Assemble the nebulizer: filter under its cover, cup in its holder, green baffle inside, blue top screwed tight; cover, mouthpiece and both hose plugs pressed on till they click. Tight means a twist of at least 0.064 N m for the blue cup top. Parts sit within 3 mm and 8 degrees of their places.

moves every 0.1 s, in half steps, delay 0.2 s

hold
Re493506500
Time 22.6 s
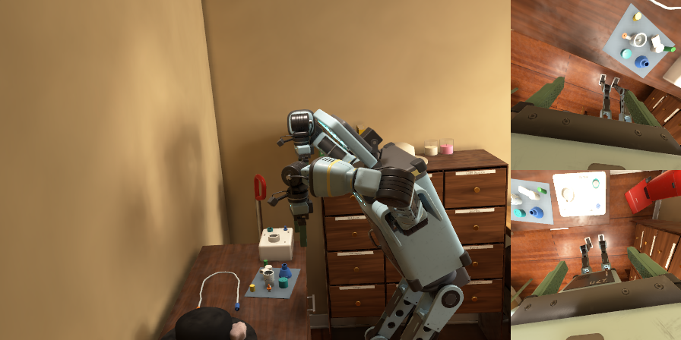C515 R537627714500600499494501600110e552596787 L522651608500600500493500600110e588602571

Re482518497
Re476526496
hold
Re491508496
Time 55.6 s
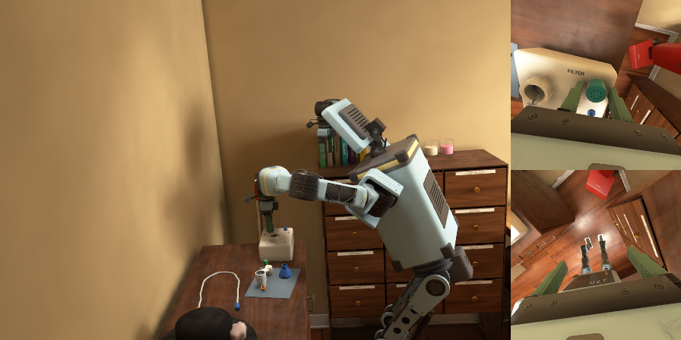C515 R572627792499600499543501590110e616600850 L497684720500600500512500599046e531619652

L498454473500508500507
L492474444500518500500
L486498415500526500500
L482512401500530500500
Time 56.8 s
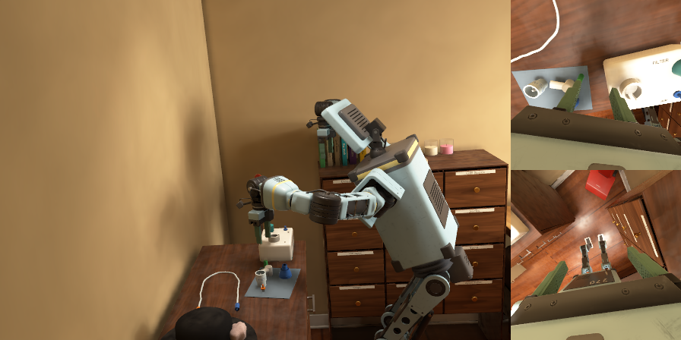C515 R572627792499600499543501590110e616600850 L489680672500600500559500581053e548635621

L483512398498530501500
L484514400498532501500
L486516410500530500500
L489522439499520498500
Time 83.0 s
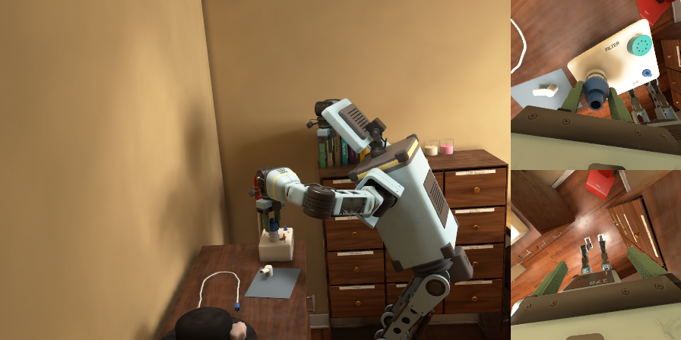C515 R572627792499600499543501590110e616600850 L500675694500600501591500541045e540629630

L500506500499614498500
L500506500501614497500
L500506500502612499500
L500506500502612499500e497510499
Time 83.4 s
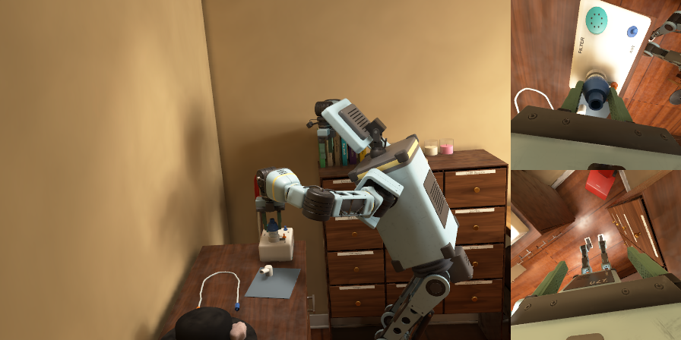C515 R572627792499600499543501590110e616600850 L500675694501600500592499461045e540630630

L500506500500612500500
L500506500500612500500
L500506500500612500500
L499506498502612499500e499508498
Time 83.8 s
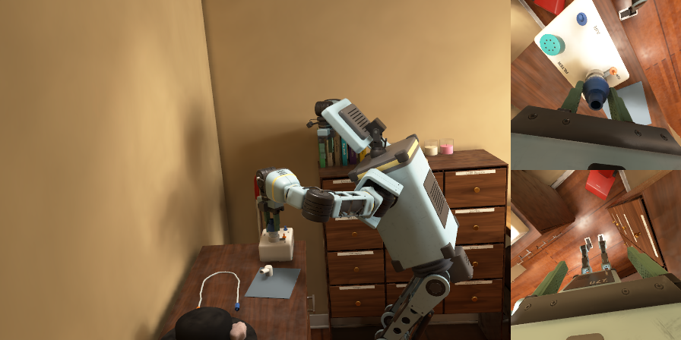C515 R572627792499600499543501590110e616600850 L500675694500600500534500406045e540631630

L499506498502614499500
L500506500500614500500
L500506500500604500500e499508498
L500506500500566500500
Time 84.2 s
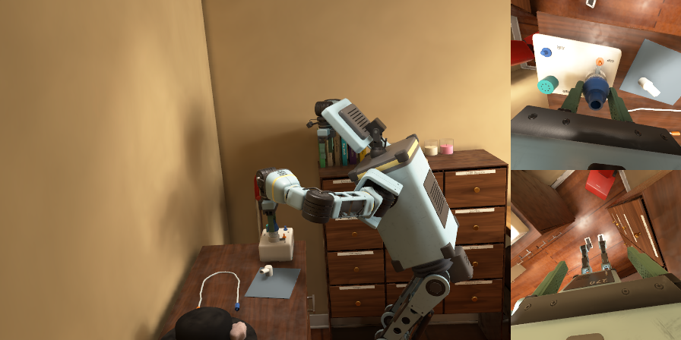C515 R572627792499600499543501590110e616600850 L500675694500600500453500412045e539632630

hold
L500506500500506500500
hold
hold
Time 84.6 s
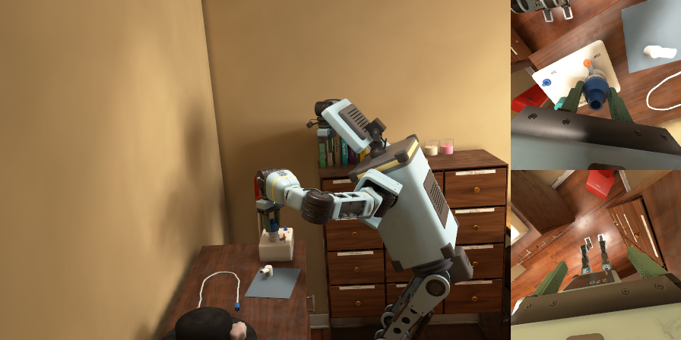C515 R572627792499600499543501590110e616600850 L500675694500600500430500429045e539632630

L500500500
hold
hold
hold
L500500500500500500511
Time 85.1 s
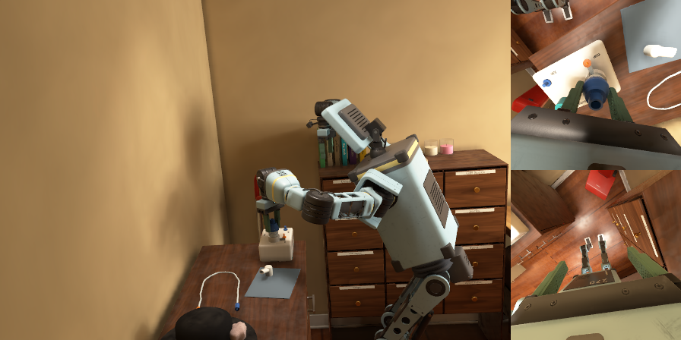C515 R572627792499600499543501590110e616600850 L500675694500600500429500429045e539632630

hold
hold
hold
L500500500500496500500
L500502500500464500500
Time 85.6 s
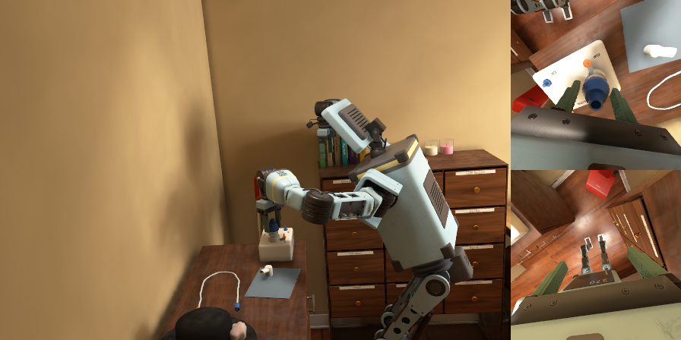C515 R572627792499600499543501590110e616600850 L500675694500600500429500429056e539632630

L500502500500424500500
L500502500500400500500
L500500500500394500500e500500500
L500500500500394500500
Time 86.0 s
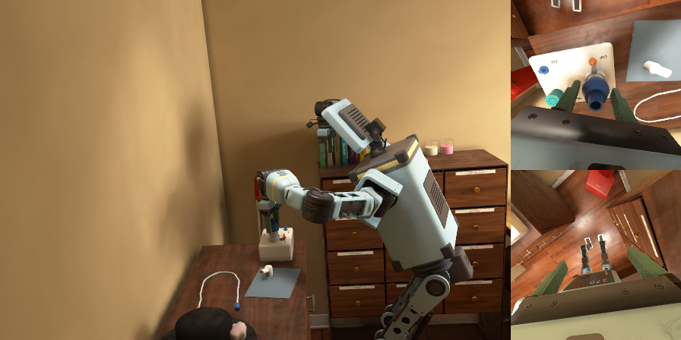C515 R572627792499600499543501590110e616600850 L500675694500600500469500405056e540631630

L499500498500394500500
L497500499500394500500
L500500500500394500500e500500500
L500500500500396500500
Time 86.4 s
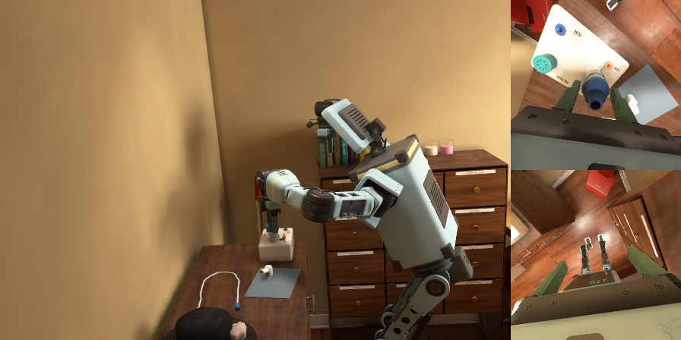C515 R572627792499600499543501590110e616600850 L500675694500600501555501416056e540630630

L500502500500396500500
L500500500500394500500
L500500500499394498500e499496503
L500500500499394498500
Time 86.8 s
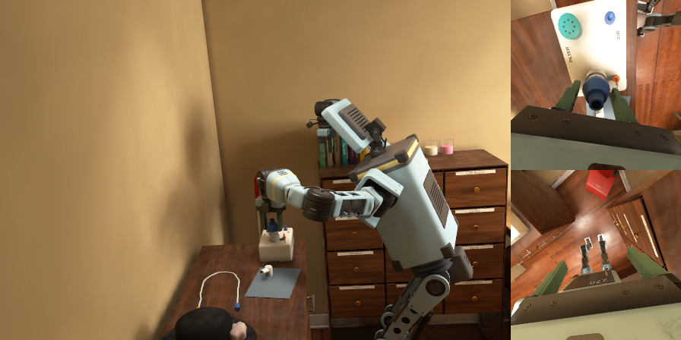C515 R572627792499600499543501590110e616600850 L500676694499600501595501470056e540630630

L500500500500394500500
L500498500498394501500e502496499
L500500500500394500500
L500502500500394500500
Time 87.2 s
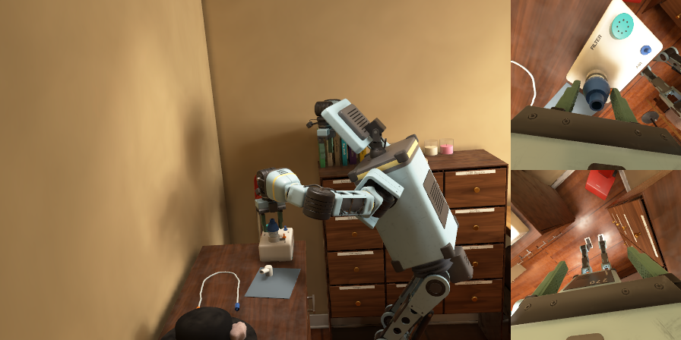C515 R572627792499600499543501590110e616600850 L500675694499600500589501546056e540629630

L500500500500394500500
L500500500500394500500e500500500
L500500500500394500500
L499500498500394500500
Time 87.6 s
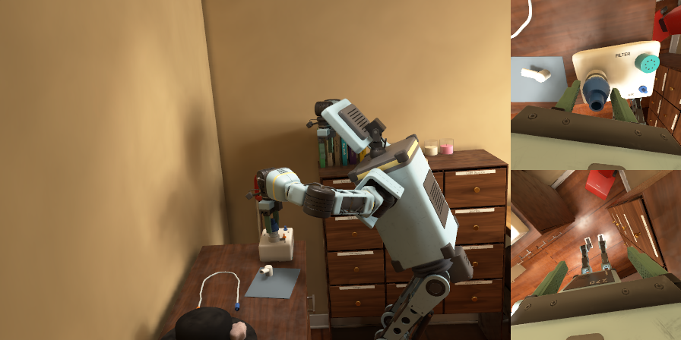C515 R572627792499600499543501590110e616600850 L500676694500600500520500598056e541628630

L500498500500394500500
L500500500500394500500
L500500500500396500500e500500500
L500500500500396500500
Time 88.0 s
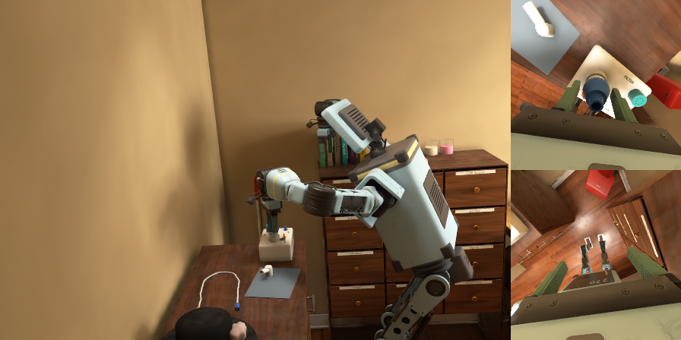C515 R572627792499600499543501590110e616600850 L500675694500600500453500588056e541626631

L502502499500396500500
L500498500498428501500
L500500500
L500500500500496500500
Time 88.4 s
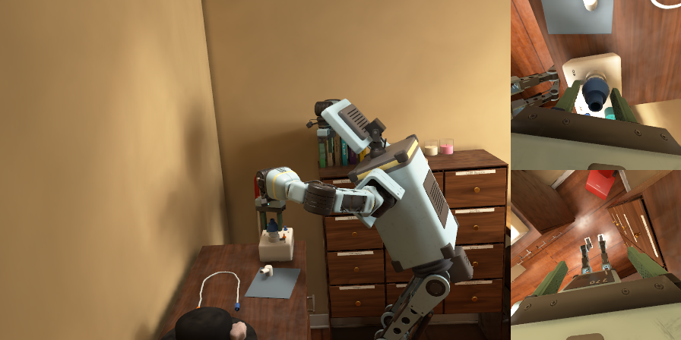C515 R572627792499600499543501590110e616600849 L500675694500600499408500538056e542625631

hold
L500500500500500500485
hold
hold
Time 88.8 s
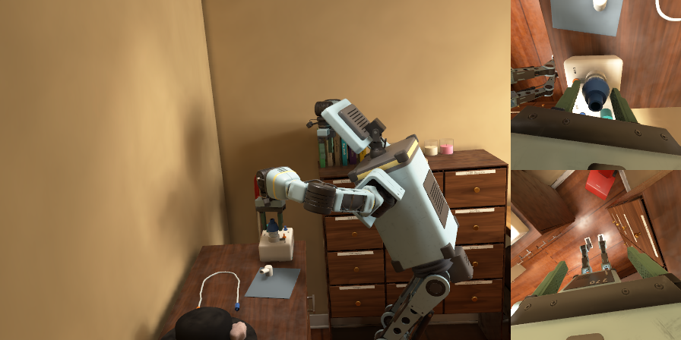C515 R572627792499600499543501590110e616600849 L500675694500600499407500536045e542625631

hold
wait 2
L500500500500540500500
L500500500502582499500
L500500500502598499500e496514498
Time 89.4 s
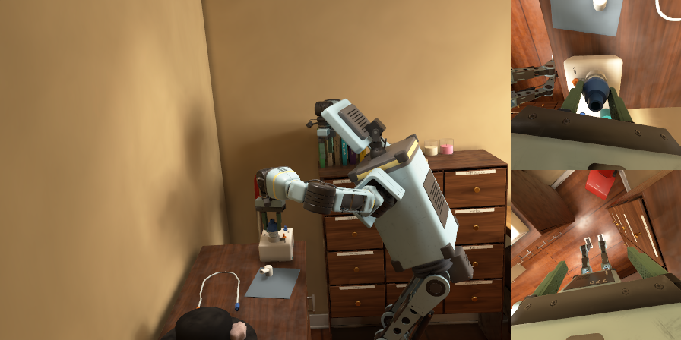C515 R572627792499600499543501590110e616600850 L500675694500600499408500539045e542625631

L500500500500598500500
L500502500499598498500
L500500500499598498500
L502500499499598498500
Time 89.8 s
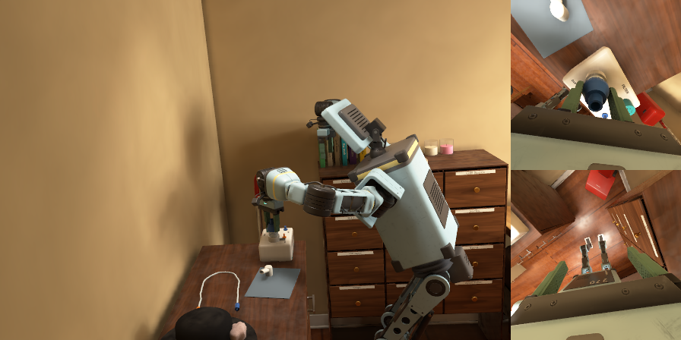C515 R572627792499600499543501590110e616600850 L500675694500600500457500590045e541626631

L502500499500600500500e497508499
L502502499500600500500
L501502497499598498500
L501500497499598498500
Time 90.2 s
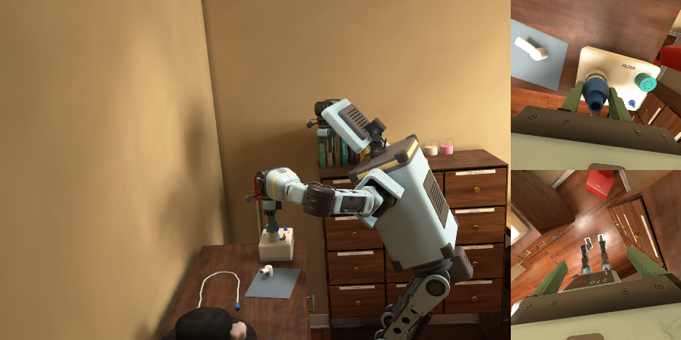C515 R572627792499600499543501590110e616600850 L500675694500600500529501596045e541628630

L501500497499598498500e497506502
L499500498499598498500
L499502498499600498500
L499500498500600500500e497510499
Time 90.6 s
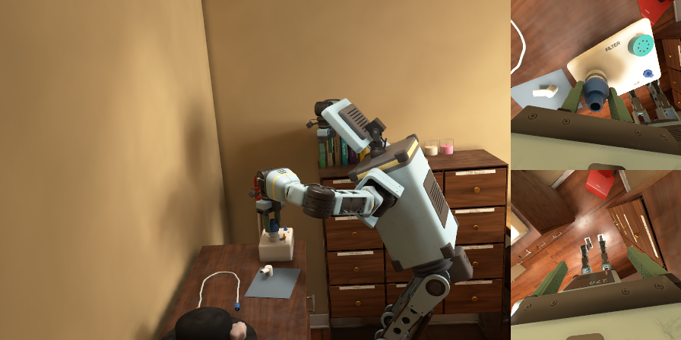C515 R572627792499600499543501590110e616600850 L500676694500600499590500544045e540629630

L499500498500596500500
L499502498500586500500
L499500498500574500500
L499500498500558500500
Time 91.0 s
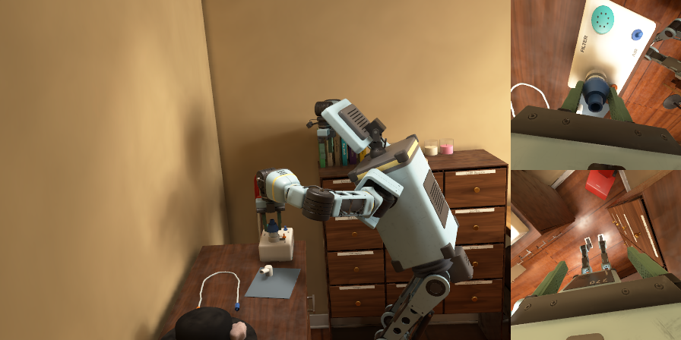C515 R572627792499600499543501590110e616600850 L500676694500600499598500483045e540630630

L499500498500546500500
L500500500498540501500
L500502500498540501500
L499500498500540500500
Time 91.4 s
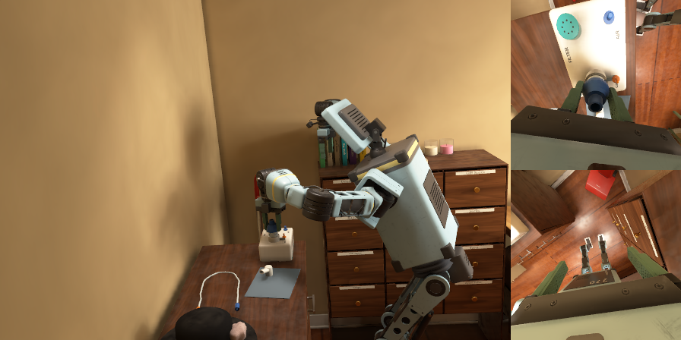C515 R572627792499600499543501590110e616600850 L500676694500600499581500441045e540630630

L499500498500538500500
L499500498500538500500e497510499
L499502498500540500500
L499502498500540500500
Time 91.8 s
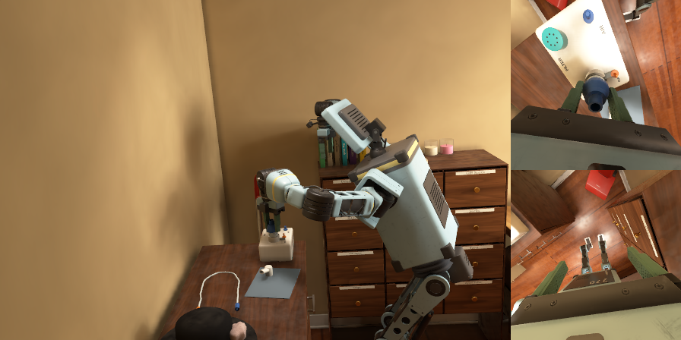C515 R572627792499600499543501590110e616600850 L500676694500600499563500422045e540631630

L499500498498538501500
L499502498498538501500
L500502500499538498500
L499502498499530498500
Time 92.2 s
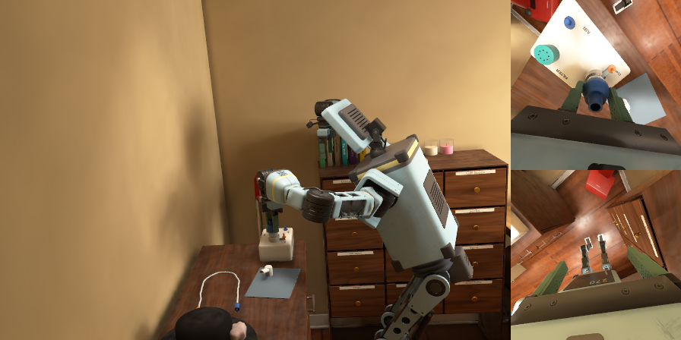C515 R572627792499600499543501590110e616600850 L500676694500600500538500408045e540631630

L499502498500520500500
L501502497500514500500
L501502497498512501500
L500500500500498500500
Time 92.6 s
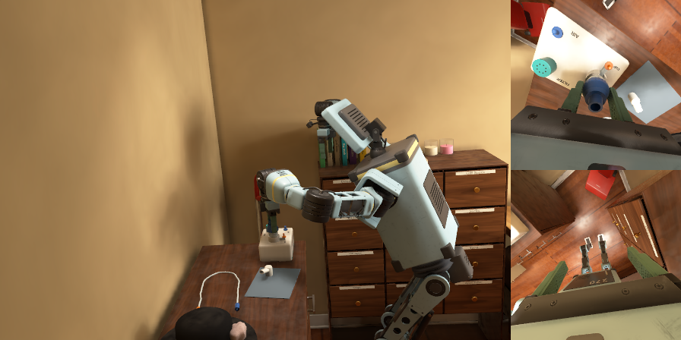C515 R572627792499600499543501590110e616600850 L500676694500600500519500402045e540631630

hold
hold
L500500500
hold
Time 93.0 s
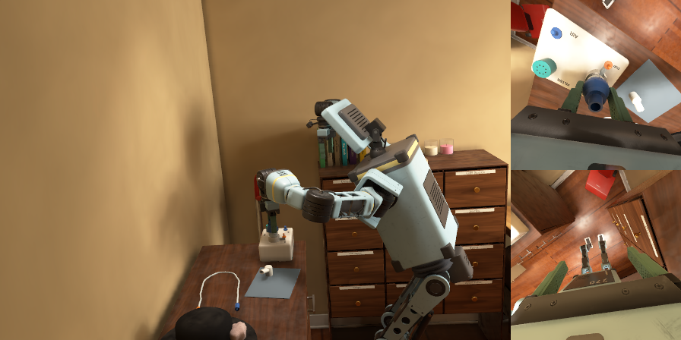C515 R572627792499600499543501590110e616600850 L500676694500600500519500402045e540631630

hold
L500500500500496500500
L500500500500490500515
L500500500500490500500
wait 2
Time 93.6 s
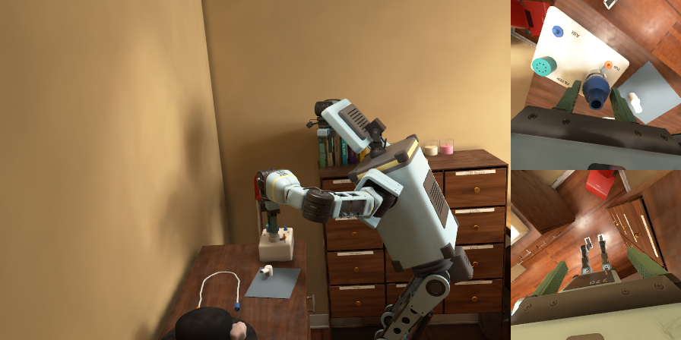C515 R572627792499600499543501590110e616600850 L500676694500600500524500403060e540631630

hold
hold
L500480500500506500500
L500458500500512500500
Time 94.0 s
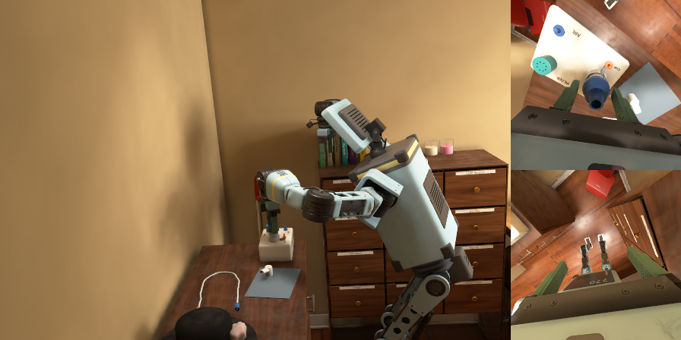C515 R572627792499600499543501590110e616600850 L500676694500600500525500403060e540631630

L500442500500510500500
L501438497
L499442487500498500500
L495452473500494500483
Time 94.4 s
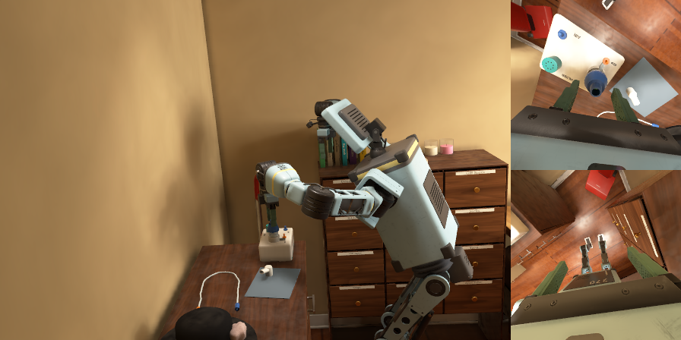C515 R572627792499600499543501590110e616600850 L500665694500600500519500402060e540627631

L492472451500482500500
L488492433500472500500e519520470
L486510418500466500500e525536460
L483522414500464500500
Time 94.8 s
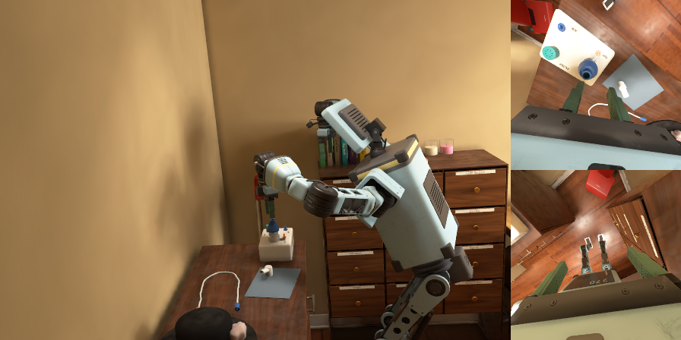C515 R572627792499600499543501590110e616600850 L498658684500600500531500405043e543627628

L487540424500462500500
L489556439499464498500
L492572451499464498500
L491582459498464501500
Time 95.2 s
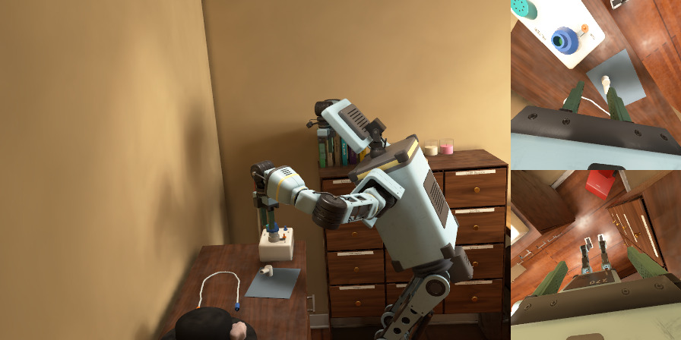C515 R572627792499600499543501590110e616600850 L495668667501600501558500419043e549636619

L492588463498464501500
L494584466500468500500
L497568479500480500500
L497550490500490500500
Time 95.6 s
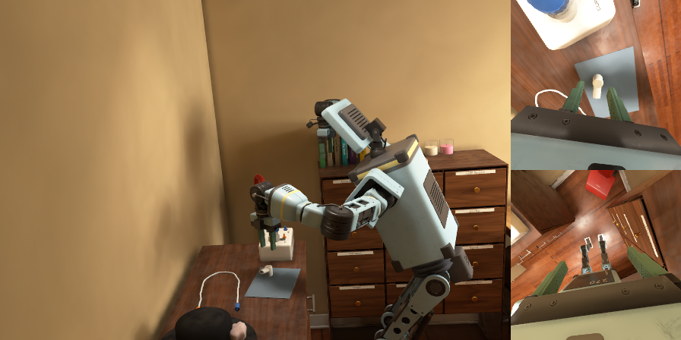C515 R572627792499600499543501590110e616600850 L494685660501600500575500434043e554643614

L499526498
hold
hold
hold
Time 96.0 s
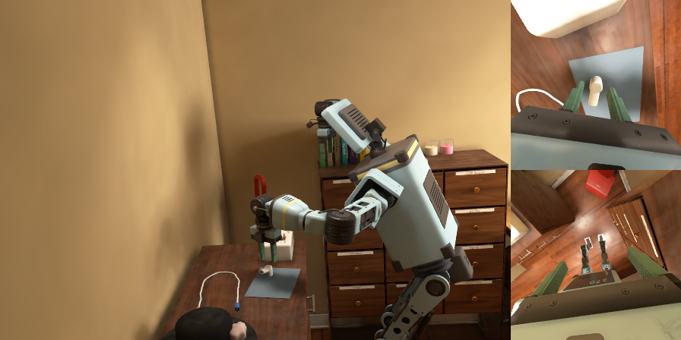C515 R572627792499600499543501590110e616600850 L494691658501600500578500437043e555645614

L500500500
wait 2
L498512492501494502500
L493524485501490502500
L495536487500492500500
L497540495
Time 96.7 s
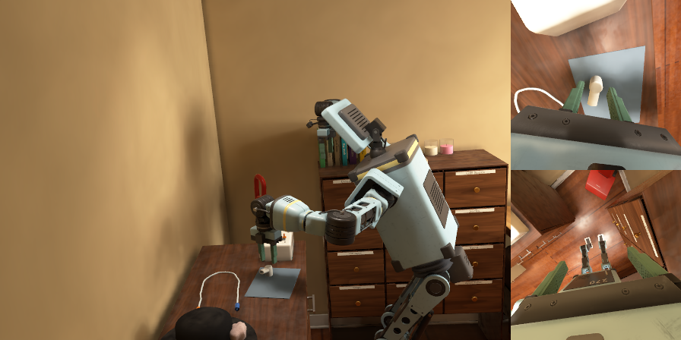C515 R572627792499600499543501590110e616600850 L493694657500600500580500440043e556646613

L499538498
L500534500
L500520500
hold
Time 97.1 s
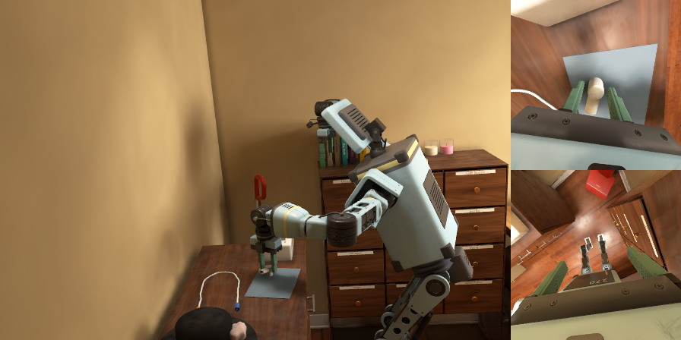C515 R572627792499600499543501590110e616600850 L493703656500600500581500441043e556647613

hold
L500500500500500500478
hold
hold
hold
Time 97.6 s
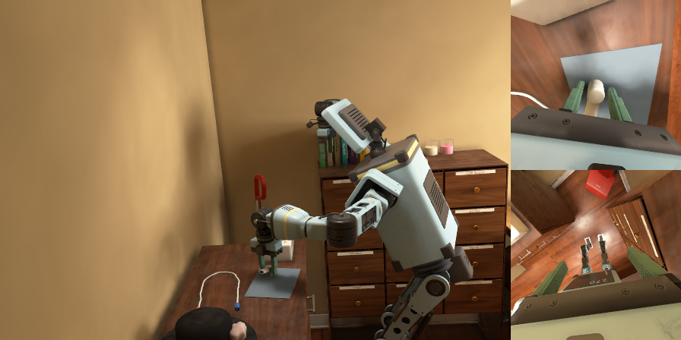C515 R572627792499600499543501590110e616600850 L493703656500600500581500441033e556647613

hold
L500500500500500500493
L500500500500500500504
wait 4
L500478500
L500456500
L499442503
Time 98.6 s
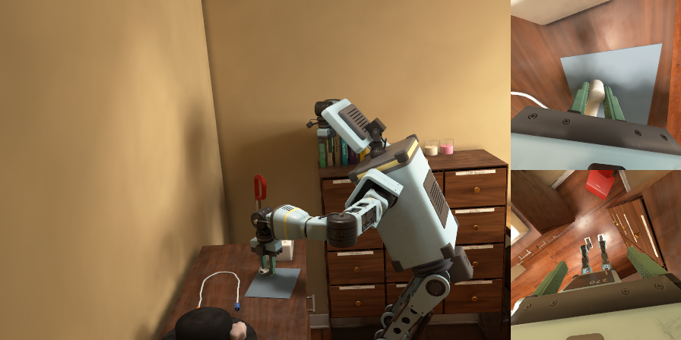C515 R572627792499600499543501590110e616600850 L493701656500600500581500441027e556647613

L501438506498496501500
L504442514500480500500
L504448523500460500500
L503450533500438500500e480482514
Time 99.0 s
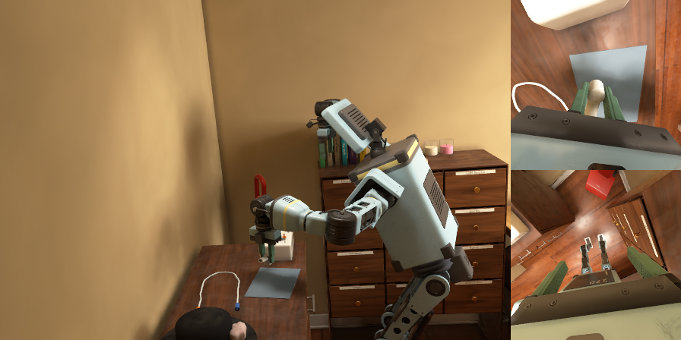C515 R572627792499600499543501590110e616600850 L493689658499600500585501447027e555645614

L507452543500424500500e478480518
L509454546499418498500e477476521
L508454549499416498500
L508456549500414500500
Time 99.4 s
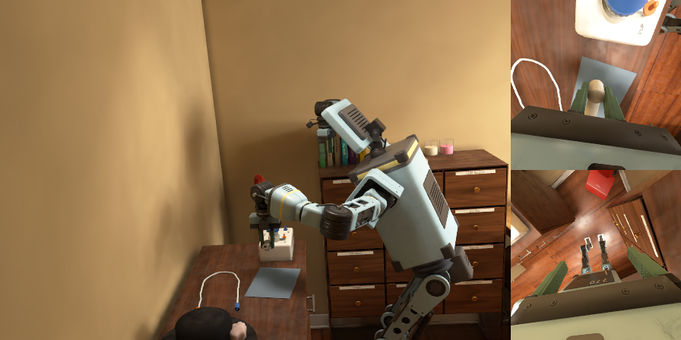C515 R572627792499600499543501590110e616600849 L494678666499600500600501496027e551640617

L508454549500416500500
L509454546500416500500
L507454547500416500500
L508454549502416499500e481468530
